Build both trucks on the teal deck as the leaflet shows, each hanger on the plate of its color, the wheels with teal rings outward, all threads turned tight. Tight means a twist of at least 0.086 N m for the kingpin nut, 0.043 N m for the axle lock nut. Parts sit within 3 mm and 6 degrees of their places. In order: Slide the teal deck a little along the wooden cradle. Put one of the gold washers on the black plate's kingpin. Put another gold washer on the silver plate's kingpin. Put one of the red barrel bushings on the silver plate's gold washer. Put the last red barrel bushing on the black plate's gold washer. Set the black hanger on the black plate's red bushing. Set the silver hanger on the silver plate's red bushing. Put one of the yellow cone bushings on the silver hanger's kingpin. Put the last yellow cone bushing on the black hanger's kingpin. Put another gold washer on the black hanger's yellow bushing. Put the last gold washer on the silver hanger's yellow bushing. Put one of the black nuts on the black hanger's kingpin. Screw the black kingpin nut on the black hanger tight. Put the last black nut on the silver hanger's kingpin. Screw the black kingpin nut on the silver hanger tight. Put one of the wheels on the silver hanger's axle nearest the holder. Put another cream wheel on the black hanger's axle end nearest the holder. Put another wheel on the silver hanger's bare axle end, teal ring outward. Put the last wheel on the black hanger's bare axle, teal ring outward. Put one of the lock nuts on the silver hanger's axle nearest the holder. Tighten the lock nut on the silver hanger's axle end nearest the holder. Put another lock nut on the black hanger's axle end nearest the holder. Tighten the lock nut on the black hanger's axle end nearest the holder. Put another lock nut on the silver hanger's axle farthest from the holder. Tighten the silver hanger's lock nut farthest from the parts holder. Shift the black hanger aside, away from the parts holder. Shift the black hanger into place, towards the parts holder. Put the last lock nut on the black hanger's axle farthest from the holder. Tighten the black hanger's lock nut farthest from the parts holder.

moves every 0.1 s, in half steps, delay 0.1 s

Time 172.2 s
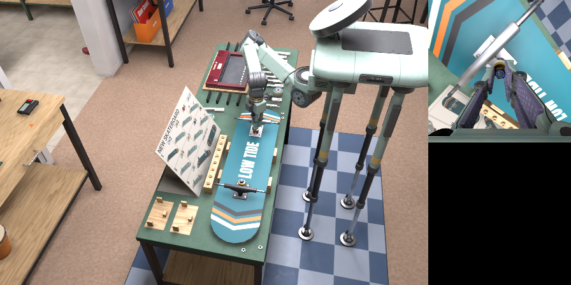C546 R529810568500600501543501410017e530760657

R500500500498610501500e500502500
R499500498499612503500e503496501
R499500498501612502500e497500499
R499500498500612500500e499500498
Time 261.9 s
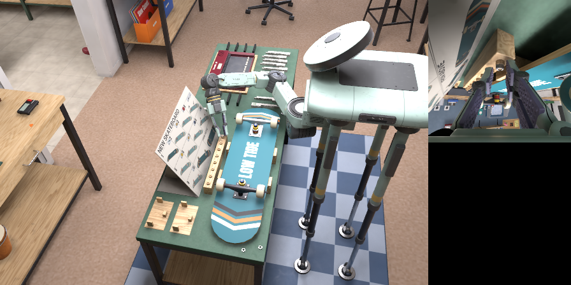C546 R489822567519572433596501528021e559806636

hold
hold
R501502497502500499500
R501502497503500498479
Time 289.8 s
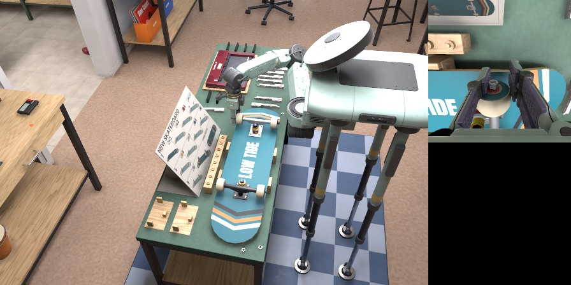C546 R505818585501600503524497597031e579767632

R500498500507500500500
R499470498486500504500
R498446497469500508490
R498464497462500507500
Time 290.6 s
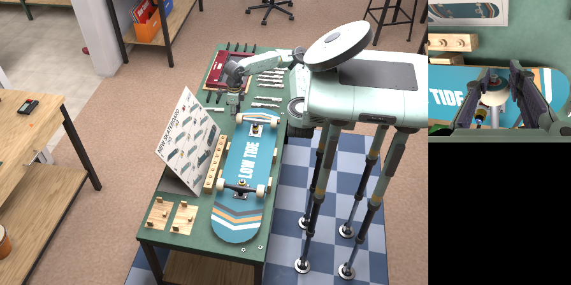C546 R504814585497599490523510597031e583772634

R502516503537500491506
R501504502525502494500
R500498500508502497500
R499470498486500504500
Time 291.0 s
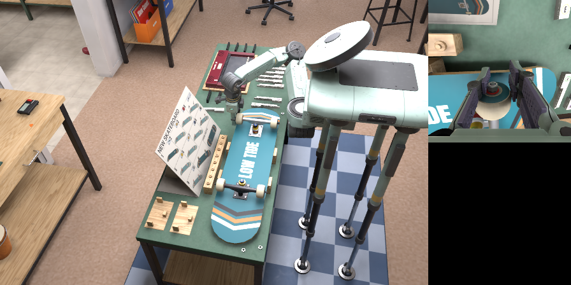C546 R505819585504599513523486596034e576762630

R498444497472500508500
R499454498477500508500
R499482498
hold
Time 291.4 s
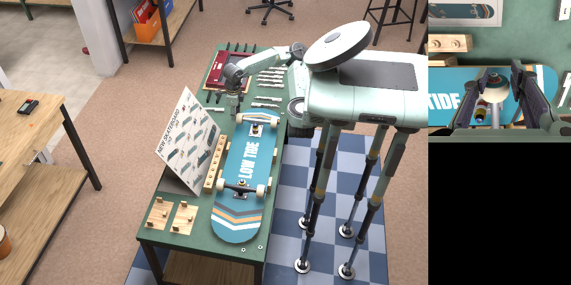C546 R504811585499600501524499597038e580765632

hold
R500510500485500502490
R501522502473502505500
R501536502491502501500
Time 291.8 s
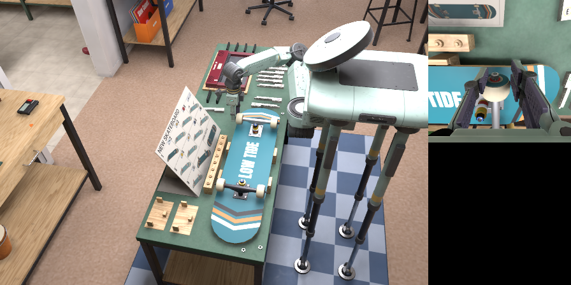C546 R504811585499600497524503597038e581767632

R502542499520500494500
R503532501539500490500
R502516503540500492506
R501504502526500496500
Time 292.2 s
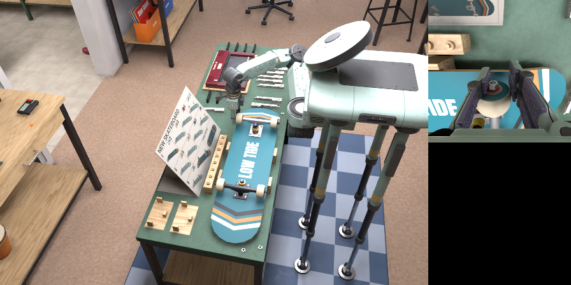C546 R505818585501600503524497597030e579767632

R499498498508502497500
R499470498485502502500
R498446497469500508490
R499464498461500510500
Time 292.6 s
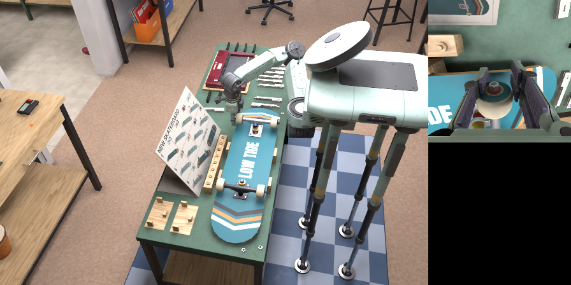C546 R504817585503599510525490596038e577762631

R500502500466500510500
R500534500492500503500e507538512
R501544497520500494500
R500536500539500490500
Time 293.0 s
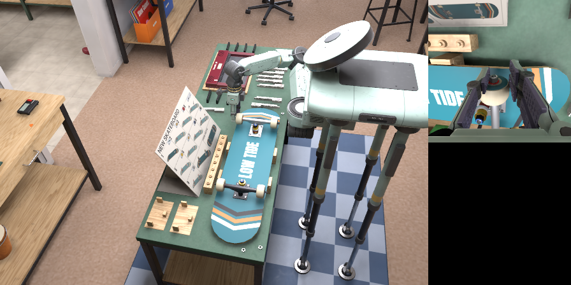C546 R505814585497599490525510596032e583772634

R501514502537500491507
R501504502526500493500
R500498500506500498500
R499470498486500504500
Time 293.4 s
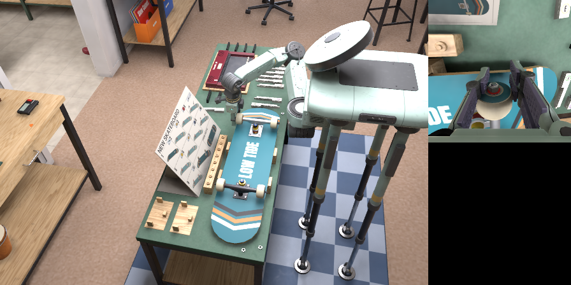C546 R505819585504599514524486596037e575762631

R498444497469500508490
R499464498461500510500
R500504500465500508500
R500534500491500501500
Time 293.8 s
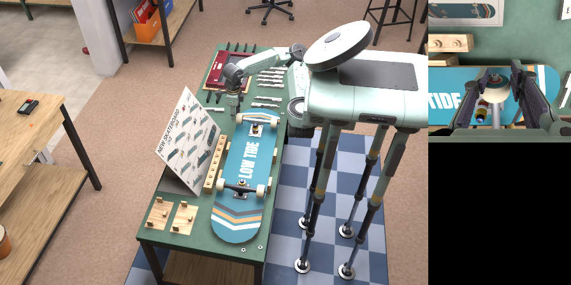C546 R504812585499600497524504597035e581768633

R501544497520500494500
R500532500539500490500
R501514502537500491507
R501504502525502494500
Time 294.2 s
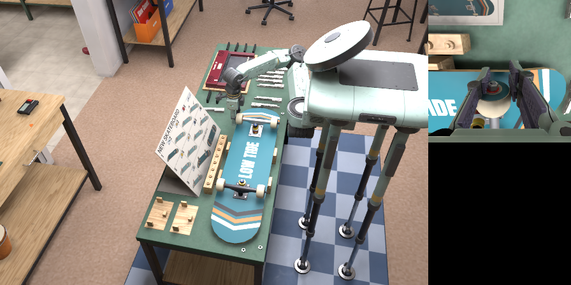C546 R505818585501600503524496597031e579767633

R500498500506502498500
R499470498486500504500
R498446497469500508490
R499464498461500510500
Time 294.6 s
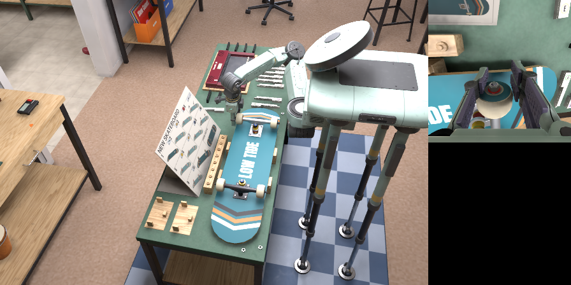C546 R504816585503599510524490596038e577763631

R500504500466500510500
R499534498492500503500
R501542497520500494500
R500532500536500489500
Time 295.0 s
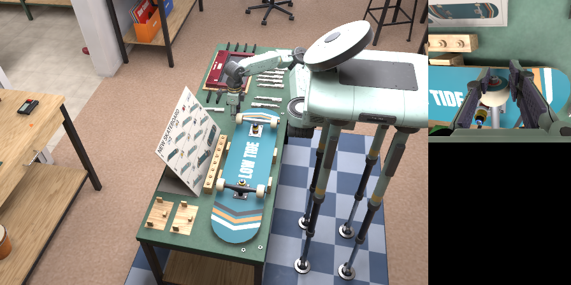C546 R504814585497600491525510596032e583772634

R501516502537500491506
R501506502525500494500
R500498500508500497500
R499470498486502504500
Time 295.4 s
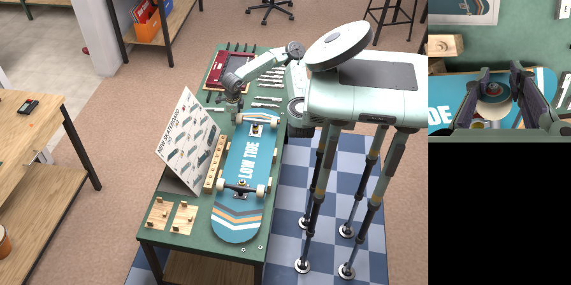C546 R505819585503599513524486596037e575762631

R498446497469502508490
R499464498461500510500
R500502500465500508500
R501534497491500501500
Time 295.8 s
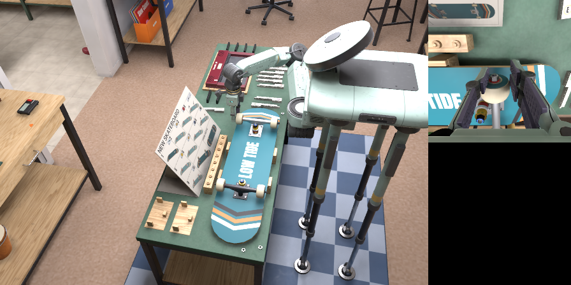C546 R504811585499600497525503597033e581768633

R500546496520500494500
R500534500537500491500e455452486
R501520502539500490506e450444482
R501508502526500493500
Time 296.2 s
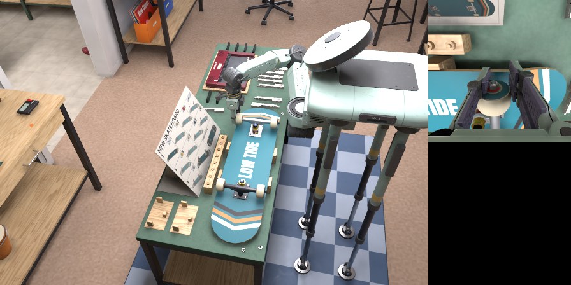C546 R504818585501600503524497597031e579767633

R500500500509500499500
R500470500486500504500
R498444497472500508500
R499454498477500505500
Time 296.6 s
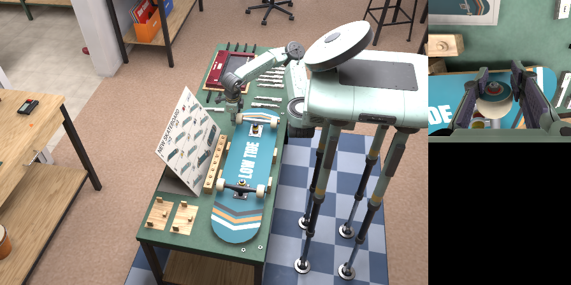C546 R504817585502599510524490596038e576763631

R499480498
hold
hold
R500504500486500504500
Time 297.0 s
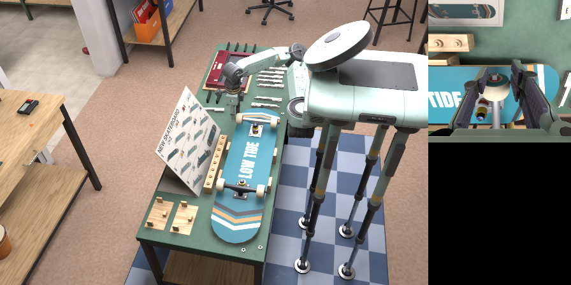C546 R504810585500600500524500597038e579766632

R501506502472500508500
R502508503465500508500
R502508503465500508500
R500508500463500509500
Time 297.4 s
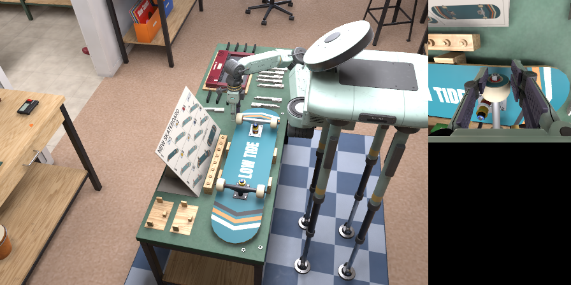C546 R505811585496599485524516596038e584775634

R499506503465500508500
R501506502465500508500
R501504502468500509500
R501504502480500506500
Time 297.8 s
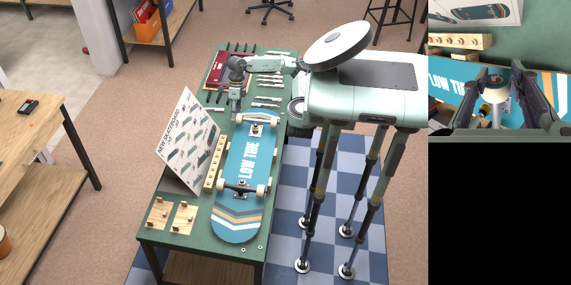C546 R505813585490591460522541588038e591790636

R500502500492500503484
R501504497
R500504496503500498500
R500504496516500495500
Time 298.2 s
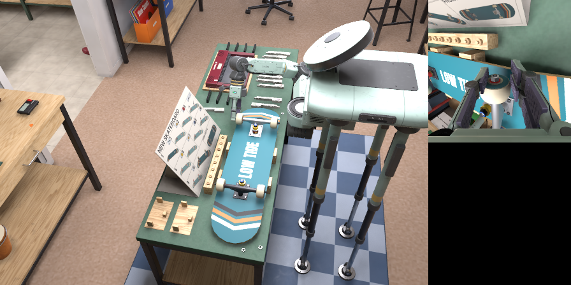C546 R505814585488587451521550584035e593796636

R498500494529500493500
R500498496537500491500
R500498496539500490500
R500496496539500490500
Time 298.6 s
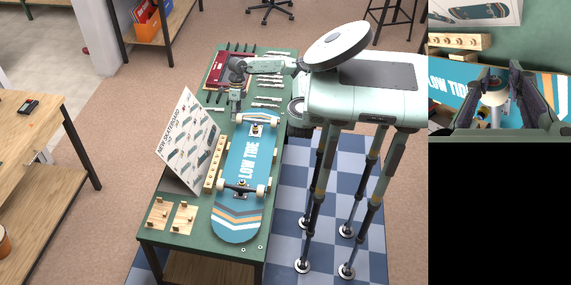C546 R505814585491594467522535591032e589787636

R500498496537502491500
R500498496522502493500
hold
hold
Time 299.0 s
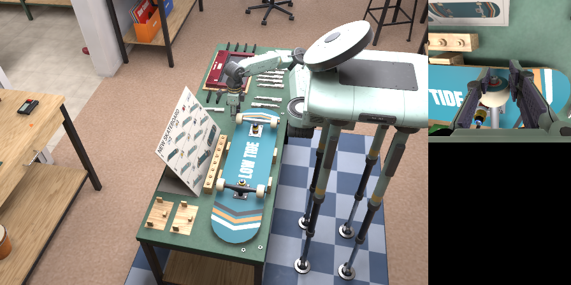C546 R505814585497599490523511597032e583773634

R499498498500502500510
R499498498500502500507
hold
hold
